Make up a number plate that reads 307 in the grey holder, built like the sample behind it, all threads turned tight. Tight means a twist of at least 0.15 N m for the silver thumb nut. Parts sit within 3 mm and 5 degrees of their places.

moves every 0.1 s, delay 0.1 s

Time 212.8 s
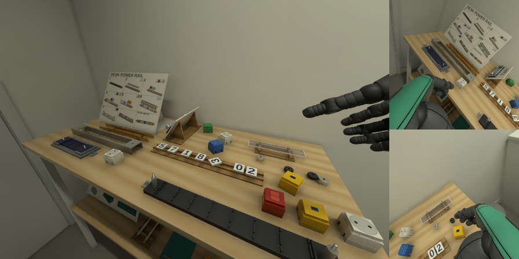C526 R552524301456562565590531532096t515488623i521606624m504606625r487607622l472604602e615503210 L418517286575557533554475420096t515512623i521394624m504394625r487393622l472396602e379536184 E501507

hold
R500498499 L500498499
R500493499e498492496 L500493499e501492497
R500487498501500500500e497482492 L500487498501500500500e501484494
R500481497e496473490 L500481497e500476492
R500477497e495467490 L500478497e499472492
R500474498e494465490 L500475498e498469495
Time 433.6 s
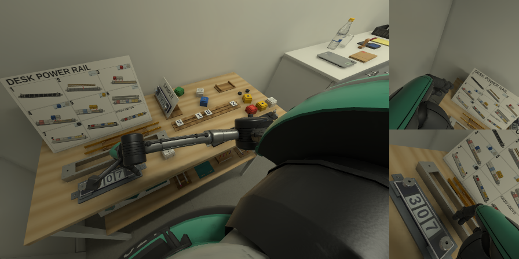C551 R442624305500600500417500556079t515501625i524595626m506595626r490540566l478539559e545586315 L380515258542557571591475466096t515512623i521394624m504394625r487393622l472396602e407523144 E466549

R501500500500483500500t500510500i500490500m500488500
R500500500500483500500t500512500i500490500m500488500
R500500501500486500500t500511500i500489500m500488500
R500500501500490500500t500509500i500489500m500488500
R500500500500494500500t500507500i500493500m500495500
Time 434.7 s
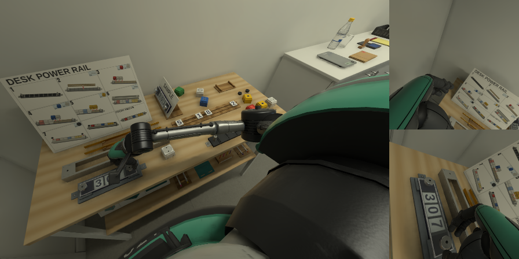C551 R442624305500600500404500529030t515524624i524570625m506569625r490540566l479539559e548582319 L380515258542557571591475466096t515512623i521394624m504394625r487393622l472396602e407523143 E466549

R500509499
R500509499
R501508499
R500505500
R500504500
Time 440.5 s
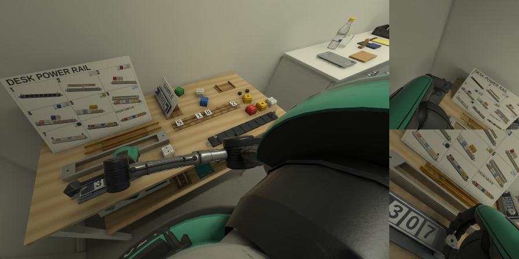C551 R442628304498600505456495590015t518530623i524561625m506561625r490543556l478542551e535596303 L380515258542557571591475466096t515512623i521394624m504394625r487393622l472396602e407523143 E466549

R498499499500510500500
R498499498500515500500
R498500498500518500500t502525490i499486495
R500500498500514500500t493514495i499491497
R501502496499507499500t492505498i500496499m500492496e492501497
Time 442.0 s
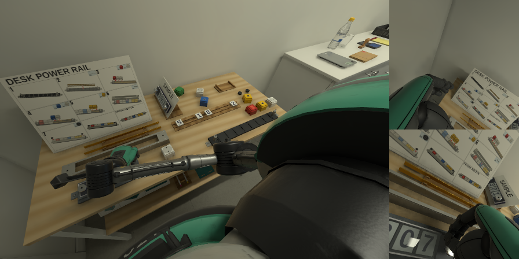C551 R441627305498600506480494598000t526549619i523555625m508554624r490543556l478542551e528597299 L380515258542557571591475466096t515512623i521394624m504394625r487393622l472396602e407523143 E466549

R501503496t494504498i499493497m498493496r500499501l501499501
R501504494499499499500t491485504i500509501m500508500r500498504l501497503
R502504494t489467505i501518501m499521501r500499506l501498507
R502504495t488464506i502523502m500519501r500498508l500499504
Rt488462504i501520500m499519500l500500502
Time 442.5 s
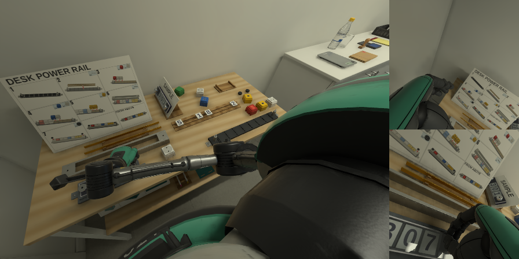C551 R441627304499600506480494598021t523535621i524571626m507570625r490541562l479540557e528597299 L380515258542557571591475466096t515512623i521394624m504394625r487393622l472396602e407523143 E466549

Rt488467502i500509500l500500502
Rt497492500m499505500r500500502
Rt501503500
Rt502508501i500499500m500499501l500500501
hold
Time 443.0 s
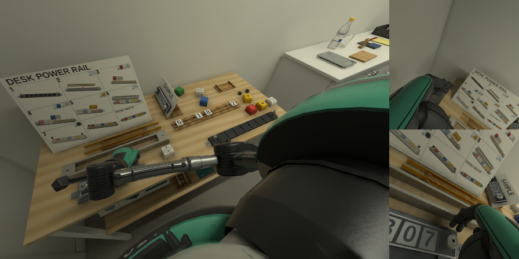C551 R442628304499600505480495598054t514511624i524580626m506580625r490540566l478540559e528597299 L380515258542557571591475466096t515512623i521394624m504394625r487393622l472396602e407523143 E466549

hold
hold
Rl501499501
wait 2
R499495502
R499490504
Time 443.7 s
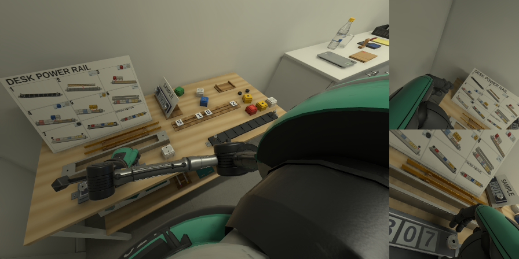C551 R441627304499600505479495598051t514514625i524580626m506580626r490540566l479539560e528597299 L380515258542557571591475466096t515512623i521394624m504394625r487393622l472396602e407523144 E466549

R499486503
R500486501
R500490500
hold
hold
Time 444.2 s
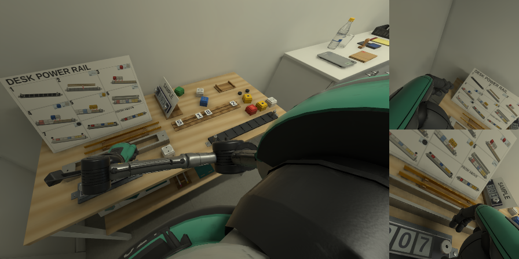C551 R441622305499600505479494598051t514514625i524580626m506580626r490540566l479539560e527596300 L380515258542557571591475466096t515512623i521394624m504394625r487393622l472396602e407523144 E466549

hold
R500501500500495500500t501505500i500494500m500494500
R501501500500490500500
R501501500499485500500t500505500i500494500m500494500
R502501500499482500500t500505500i500495500m500495500
R502501501499480500500t500505500
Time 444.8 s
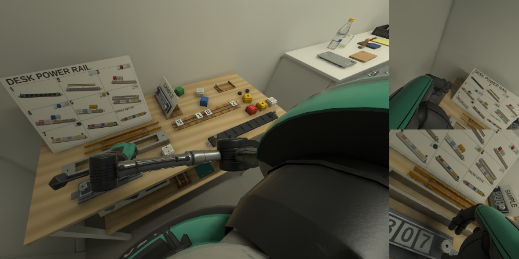C551 R441623305499600505461495592038t515519625i524572626m506572626r490540566l479539560e532595303 L380515258542557571591475466096t515512623i521394624m504394625r487393622l472396602e407523144 E466549

R502501500499480499500t500507499i499495499m500496499r500500499l500500499e519493515
R502501500499480499500t500502500i500499500m500499500l500501500
R502502500498481499500
R501502501498480499500m500501500
R501501501499480499500i500501500
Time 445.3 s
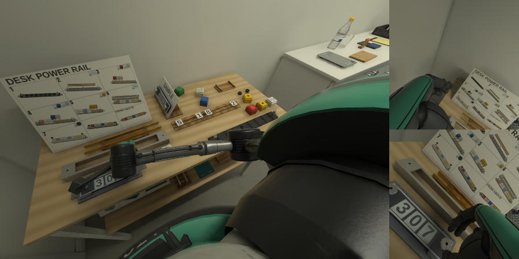C551 R442623305499600502435498576031t515523625i524570626m506570626r490540566l479539560e539593308 L380515258542557571591475466096t515512623i521394624m504394625r487393622l472396602e407523144 E466549

R502501500499481500500
R502501499499482500500
R501501500499484500500
R501500501499488499500
R501501501499493499500
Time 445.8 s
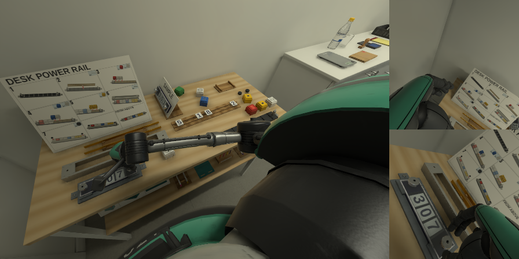C551 R443624305500600500413500550032t515523625i524571626m506570625r490540566l479540560e546588313 L380515258542557571591475466096t515512623i521394624m504394625r487393622l472396602e407523144 E466549

hold
hold
hold
R499503499
R498506499
R498508500
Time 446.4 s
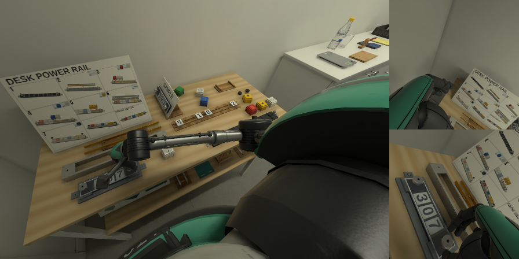C551 R443625305500600500412500548032t515523625i524571626m506570625r490540566l479540560e546588313 L380515258542557571591475466096t515512623i521394624m504394625r487393622l472396602e407523144 E466549

R499507500
R500506500
R500504500
R500502500
R500501500
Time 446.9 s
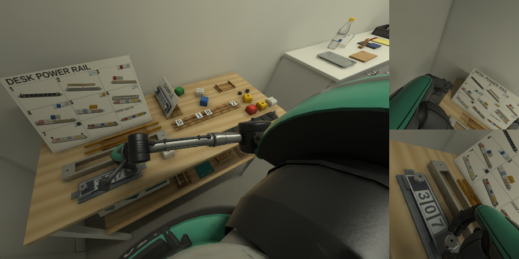C551 R442628305500600500412500548032t515523625i524571626m506570625r490540566l479540560e547589313 L380515258542557571591475466096t515512623i521394624m504394625r487393622l472396602e407523144 E466549

hold
R501501500
Rt500500499
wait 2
R501499500502501503500t500504500i500494500m500495500
R501498499503501505500e508499500
R501498499502500504500i500493500m500495500
Rt500503500i500493499m500495500
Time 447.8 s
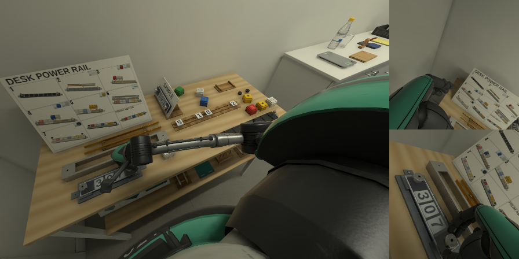C551 R443628305496600502413495549024t515527624i524565626m506566625r490540566l479540560e549589313 L380515258542557571591475466096t515512623i521394624m504394625r487393622l472396602e407523143 E466549

Rt500503500i500494499m500495500
Rt500503500i500499500m500495500
Rt500499500i499499500m500499500
Rt501511497i498493498m500495498r500500499l500500499
Rt502520493i498488496m500491495r500500497l500500497
Rt502522493i498488496m500490495l501500497
Ri498488496m499490496r500500497
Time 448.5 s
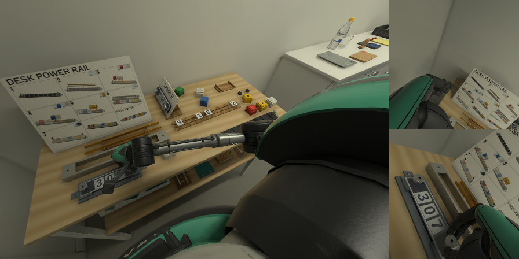C551 R442628305495600502413495549016t515530624i524561626m506561625r490540564l478540558e549589313 L380515258542557571591475466096t515512623i521394624m504394625r487393622l472396602e407523143 E466549

Rr500500497l501501498
R500499500500503500500l500500498
R500499500500506500500r500500497l500500498
R500499500500510501500r500500497l500500498
R500499500500512501500
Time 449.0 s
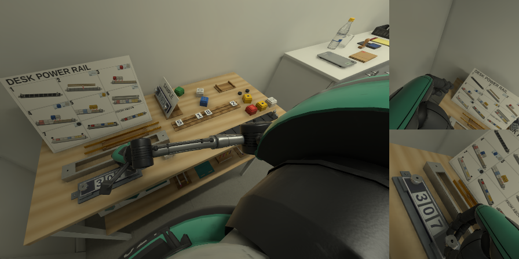C551 R443628305495600503417495555016t514530624i524561625m506561625r490540559l479540554e548590311 L380515258542557571591475466096t515512623i521394624m504394625r487393622l472396602e407523143 E466549

R500499500501509500500r500501498l500501498
Rt505524492i498487496m500488495l500501498
Rt506527490i498486495m500487494
Rt506529488i497485494m500485492r499501499
Rl500501499
Rr500501499
Rt507529489m498485493r500501499
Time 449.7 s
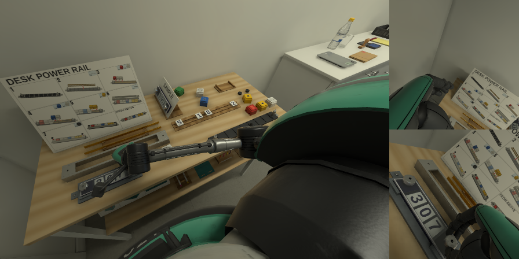C551 R442628305496600504421494561015t513530624i524560625m507561625r490542556l478542551e546591310 L380515258542557571591475466096t515512623i521394624m504394625r487393622l472396602e407523144 E466549

R501499500
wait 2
Rt505522492i497488496m500489495r500501500
Rt502508498i499496499m500496499
Rt500499500i500501500m500501500r500499500
Rt500499500i500501500m500501500r500499500
Rt500498500i500501500m500501500
Rt500498500i500502500m500502500
Rt501495500i500506499m500506499r500500501l500499501
Ri499508499r500498503l500500503
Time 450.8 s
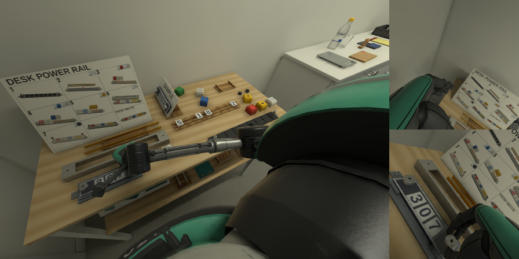C551 R443628305496600504421494561022t513527624i525564626m506564626r490542556l478542551e547591310 L380515258542557571591475466096t515512623i521394624m504394625r487393622l472396602e407523144 E466549

Rt501498500i499505499r500499506l500499504
Rt501500500r500499504l501497504
Ri500499500r500500503l501498505
Rr500500502
Rr500500502
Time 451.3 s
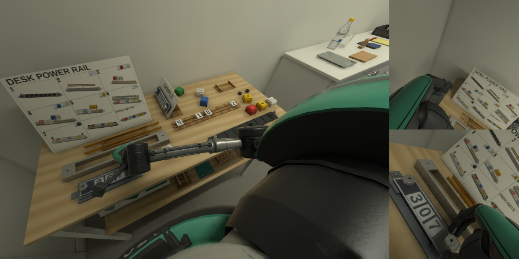C551 R443628305496600504421494561030t514524624i524570625m506569625r490540562l479539557e547591310 L380515258542557571591475466096t515512623i521394624m504394625r487393622l472396602e407523144 E466549

Rr500500502l500500502
Rr500500502
Rr500500502
Rr500500502
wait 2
Rt501504500i500496500m501496500
hold
Ri500496500m500496500
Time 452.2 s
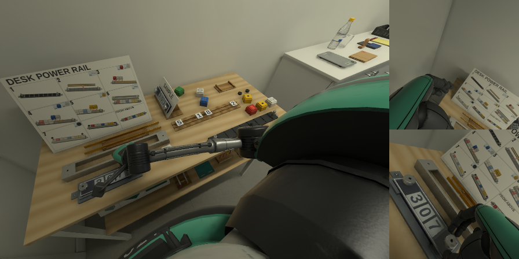C551 R443628305496600504421494561028t515525624i524568625m506568625r490540566l478539560e547591310 L380515258542557571591475466096t515512623i521394624m504394625r487393622l472396602e407523144 E466549

Rt500503500i500496500m500496500
Rt500503500i500496500m500496500
Ri500496500m500496500
Rt500504499i499498499m500498499
Rt501516496i499493498m499493497r500500498l501500498
Rt503527490i498488495m499489494r500500497
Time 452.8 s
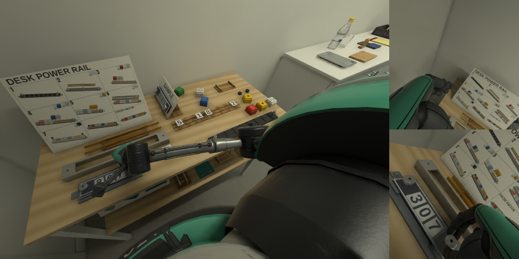C551 R443628305496600504421494561018t515529624i524563625m506562625r490540566l479539559e547591310 L380515258542557571591475466096t515512623i521394624m504394625r487393622l472396602e407523144 E466549

Rt503529488i498486495m499487494l501500497
R500500500t504529489i497485495m500485494r500500497
Rt504528489r500500497l501500497
Rr500500497
Rr500500497l500500498
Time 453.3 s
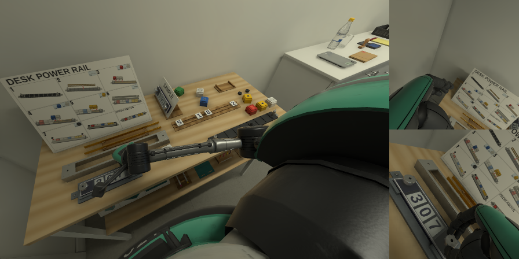C551 R443628305496600504421494561016t514531624i523562625m507562625r491540561l480539555e547591310 L380515258542557571591475466096t515512623i521394624m504394625r487393622l472396602e407523144 E466549

Rm498485493r500500497l500500498
hold
Rr500501498l500501498
hold
R500500500500502500500
R500500500500505500500r499501499l500501499
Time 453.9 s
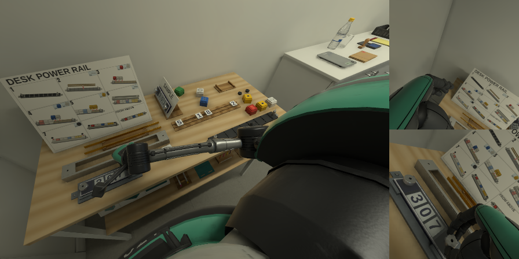C551 R443628305496600504422494562016t514531624i523562625m505561625r491541557l479540552e546591310 L380515258542557571591475466096t515512623i521394624m504394625r487393622l472396602e407523144 E466549

R500500500499509500500
R500500500499512500500
R500500500500514500500r500501499l500501499
R500500500501515500500
R500499500500512500500t508528488r500502499
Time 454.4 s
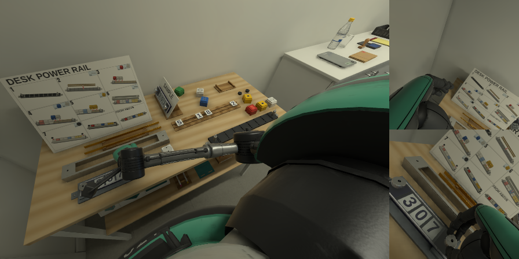C551 R443628305496600504436494576015t512531624i524562625m505561625r490542556l478542551e542595306 L380515258542557571591475466096t515512623i521394624m504394625r487393622l472396602e407523144 E466549

R500499500500507500500
hold
hold
R500500500500505500500t509528489i497484494
R500500500500510500500e490502496
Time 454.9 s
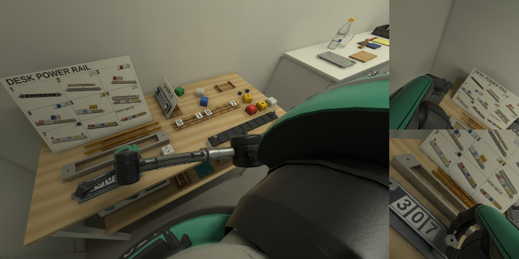C551 R443628304497600504442494581015t512532623i524562625m505561625r490543556l478542551e540596304 L380515258542557571591475466096t515512623i521394624m504394625r487393622l472396602e407523143 E466549

R500499499500509500500
R499499500
Rt511528489m500487494
R500500500500501500500
hold
hold
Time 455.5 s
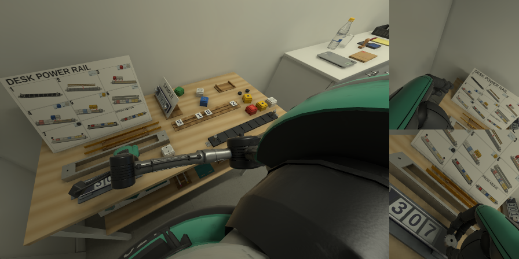C551 R442628304497600505448494586015t511532623i523562625m505560625r490543556l478542551e538596303 L380515258542557571591475466096t515512623i521394624m504394625r487393622l472396602e407523144 E466549

R499499500500506500500
R499499500500511500500t512528488i498483494
R499499500500509500500
hold
hold
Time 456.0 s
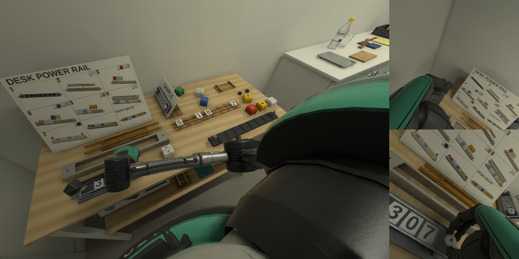C551 R443628305498600505457494590014t511532623i525562625m505559624r490543556l478542551e536597301 L380515258542557571591475466096t515512623i521394624m504394625r487393622l472396602e407523144 E466549

R499500499500501500500t513528488i496483493m501489494
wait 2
R499499500
Rt513528488i496481492m500489495
hold
R499500499
Rt509518494i497488496m499494497
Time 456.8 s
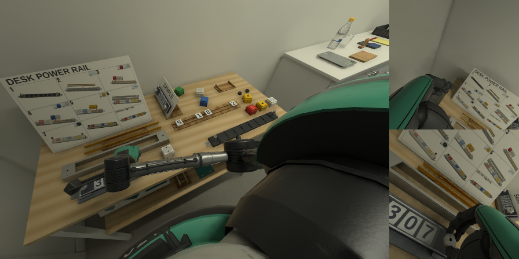C551 R443628305498600505458495591014t513532623i526563625m506559624r490543556l478542551e536597301 L380515258542557571591475466096t515512623i521394624m504394625r487393622l472396602e407523143 E466549

Rt501503499i499498499m500499499
Rt500499500i500501500m500501500
Rt500499500i500501500m500501500
Rt501499500i500502500m500501500
Rt501498500i500503500m500502500
Rt502494500i499506500m500507500r500498502l500499502
Rt502495500i499504500m501508500r500499504l500499503
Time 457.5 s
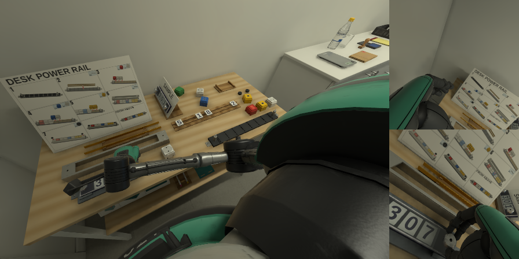C551 R443628305498600505458495591021t512528624i526566625m506563625r490543556l478542551e536597301 L380515258542557571591475466096t515512623i521394624m504394625r487393622l472396602e407523143 E466549

Ri498502500r500498507l501498506
Rt501499501i499500500m500502501l500499503
Rt501500501r500500504
Rr500500502l500500502
Rr500500502
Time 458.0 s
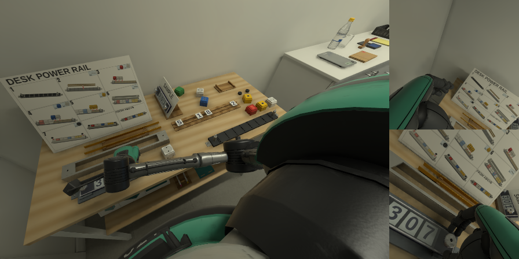C551 R443628305498600505458495591031t514524624i524570625m506570626r490541563l478540556e536597301 L380515258542557571591475466096t515512623i521394624m504394625r487393622l472396602e407523143 E466549

Rr500500502
Rr500500502l500500502
Rr500499501
hold
Rl501499501
hold
R500499500t500499500i500501500m500501500
R498491499500498500500
R495482497500495500500
